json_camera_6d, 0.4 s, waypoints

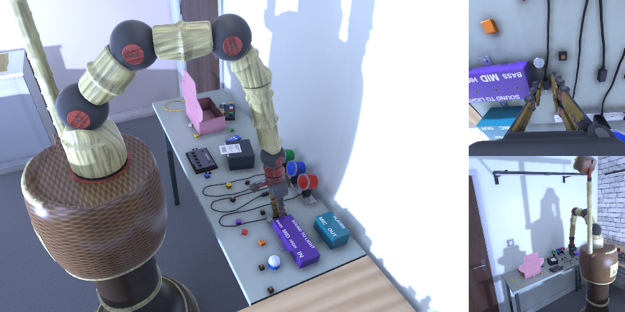R 171 211 1270, 17 76 62, -30 -56 77, 20. Base. Camera 992, 1 -77 -63
{"arm": {"position": [0.171, 0.211, 1.270], "rotation": [-0.937, 0.322, -0.136, -0.304, -0.561, 0.770], "gripper": 0.020}, "base": [0.000, 0.000, 0.000]}

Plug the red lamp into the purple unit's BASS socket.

{"arm": {"position": [0.171, 0.214, 1.273], "rotation": [-0.939, 0.318, -0.127, -0.304, -0.600, 0.740], "gripper": 0.000}, "base": [0.000, 0.000, 0.000]}
